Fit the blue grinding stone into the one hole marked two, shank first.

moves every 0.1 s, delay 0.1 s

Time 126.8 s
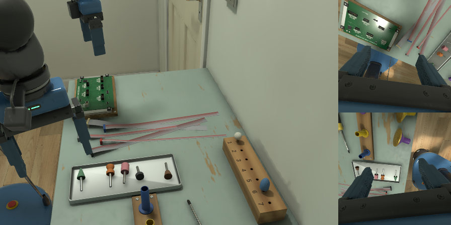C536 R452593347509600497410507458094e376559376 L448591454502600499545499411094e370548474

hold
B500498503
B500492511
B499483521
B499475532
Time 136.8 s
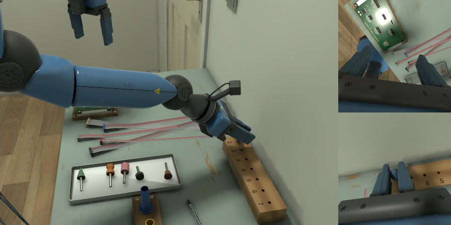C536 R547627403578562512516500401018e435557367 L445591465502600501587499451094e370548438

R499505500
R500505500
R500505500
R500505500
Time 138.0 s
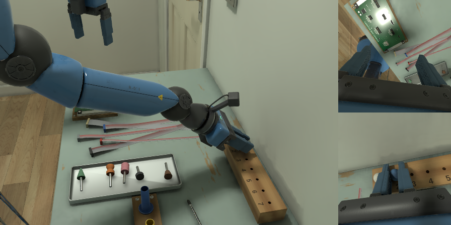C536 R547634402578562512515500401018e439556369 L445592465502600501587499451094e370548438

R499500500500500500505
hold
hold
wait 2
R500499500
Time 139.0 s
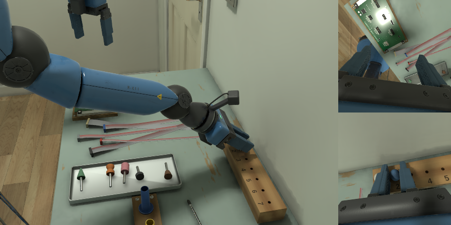C536 R547632403578562512516500401023e438556368 L445592465502600501587499451094e370548438

R496470499
R492466499
R483467497
R474470496
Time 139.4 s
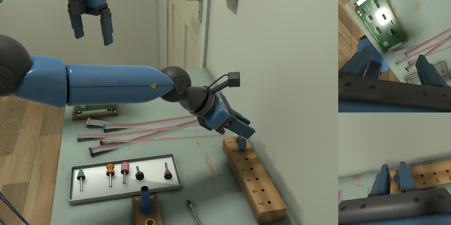C536 R545620402577562512516500401023e430559365 L445592465502600501587499451094e370548438

R470474496
R472477495
R479483496
R487490498
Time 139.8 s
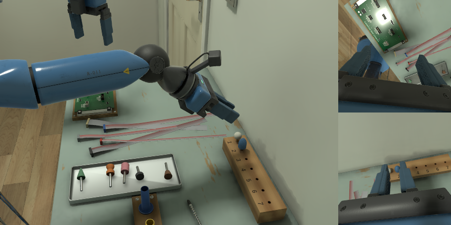C536 R533608400577562512516500401023e416561359 L445591465502600501587499451094e370548438

R494495499
hold
hold
hold
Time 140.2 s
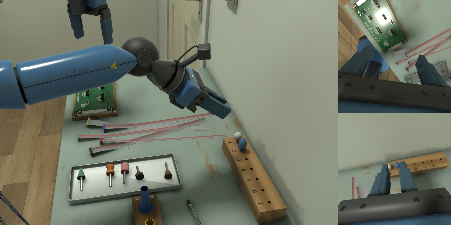C536 R530605400578562512516500401023e413561357 L445591465502600501587499451094e370548438

hold
hold
hold
hold
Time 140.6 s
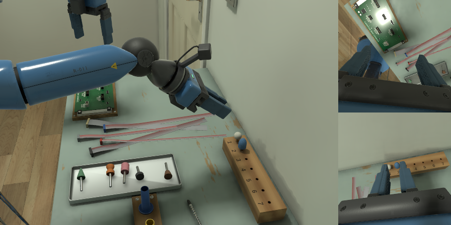C536 R530605400578562512515500401023e413561358 L445591465502600501587498451094e370548438

hold
hold
hold
hold
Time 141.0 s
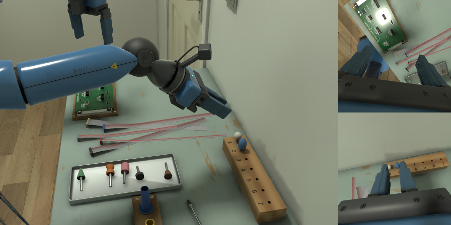C536 R530605400578562512515500401023e413561358 L445592465502600501587499451094e370548438

hold
hold
hold
hold
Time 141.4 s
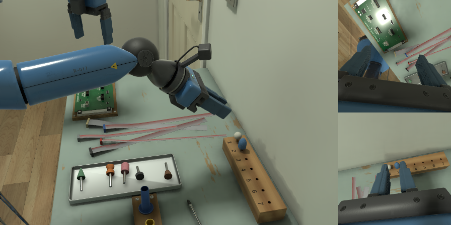C536 R530605400578562512515500401023e413561358 L445591465502600501587499451094e370548438

done
